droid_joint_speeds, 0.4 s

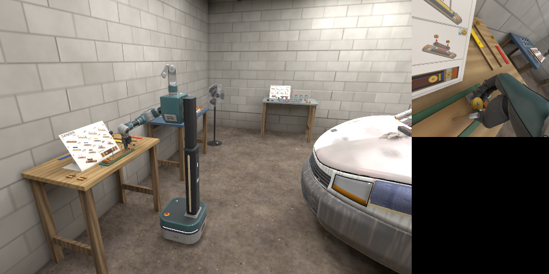R joints 62 -12 -92 74 41 -116 140, 454 161 46, -1 0 -100, 54 -84 0, 20, tips 13 29 124, 24 65 125, 6 64 125, -10 42 56, -22 41 51. Torso joints 787. Base. Camera -758 1650 768, 29 -90 -33, -95 -31 0

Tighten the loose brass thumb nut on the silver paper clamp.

[0.15, 0.34, -0.24, 0.63, -0.21, 0.51, -0.79, 0.72, -0.004, -0.020, 0.003, 0.002, 0.014, 0.002, 0.000, 0.014, 0.002, 0.000, -0.003, 0.002, 0.000, 0.000, 0.000, 0.000, 0.000, 0.000, 0.000]
